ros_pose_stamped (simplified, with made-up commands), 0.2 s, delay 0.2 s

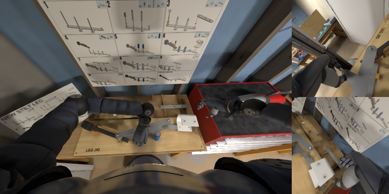R 385 -362 251, -1 9 -100, 90 43 3, 48, tips 15 15 124, 21 78 126, 4 78 125, -12 79 122, -28 81 110. L 270 33 152, 0 -1 -100, 92 -39 0, 5, tips 25 -34 123, 15 -64 125, 6 -43 71, -10 -40 63, -21 -40 57. Base. Camera 123 -4 776, 59 -2 -80, -4 -100 0
right_pose: {position: {x: 0.3846, y: -0.3624, z: 0.2506}, orientation: {x: -0.535, y: -0.844, z: -0.035, w: 0.029}}
right_gripper: {position: 0.0477}
right_thumb: {thumb_x: 0.0152, thumb_y: 0.0153, thumb_z: 0.1242}
right_index: {index_x: 0.0211, index_y: 0.0780, index_z: 0.1257}
right_middle: {middle_x: 0.0036, middle_y: 0.0778, middle_z: 0.1251}
right_ring: {ring_x: -0.0122, ring_y: 0.0791, ring_z: 0.1221}
right_little: {little_x: -0.0278, little_y: 0.0813, little_z: 0.1096}
left_pose: {position: {x: 0.2697, y: 0.0326, z: 0.1516}, orientation: {x: 0.833, y: 0.553, z: -0.004, w: 0.002}}
left_gripper: {position: 0.0049}
left_thumb: {thumb_x: 0.0251, thumb_y: -0.0338, thumb_z: 0.1234}
left_index: {index_x: 0.0150, index_y: -0.0639, index_z: 0.1255}
left_middle: {middle_x: 0.0063, middle_y: -0.0434, middle_z: 0.0710}
left_ring: {ring_x: -0.0100, ring_y: -0.0404, ring_z: 0.0629}
left_little: {little_x: -0.0211, little_y: -0.0398, little_z: 0.0568}
base: {forward: 0.0000, left: 0.0000, turn_left: 0.000}

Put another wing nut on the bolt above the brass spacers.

right_pose: {position: {x: 0.3849, y: -0.3618, z: 0.2504}, orientation: {x: -0.535, y: -0.844, z: -0.035, w: 0.029}}
right_gripper: {position: 0.0474}
right_index: {index_x: 0.0211, index_y: 0.0776, index_z: 0.1256}
right_middle: {middle_x: 0.0037, middle_y: 0.0771, middle_z: 0.1251}
right_little: {little_x: -0.0278, little_y: 0.0815, little_z: 0.1095}
left_pose: {position: {x: 0.2697, y: 0.0327, z: 0.1515}, orientation: {x: 0.833, y: 0.553, z: -0.005, w: 0.004}}
left_gripper: {position: 0.0000}
left_thumb: {thumb_x: 0.0159, thumb_y: -0.0379, thumb_z: 0.1235}
left_index: {index_x: 0.0160, index_y: -0.0578, index_z: 0.1244}
left_middle: {middle_x: 0.0063, middle_y: -0.0435, middle_z: 0.0677}
left_ring: {ring_x: -0.0099, ring_y: -0.0411, ring_z: 0.0599}
left_little: {little_x: -0.0212, little_y: -0.0399, little_z: 0.0546}
